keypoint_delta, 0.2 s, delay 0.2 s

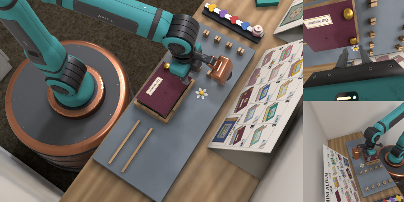R 63 1022 495, 13 99 -5, 52 -2 86, 35. Base. Camera 1140, -5 93 37, 100 5 0

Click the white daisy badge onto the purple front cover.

R492532493571479475555479483 B500500500
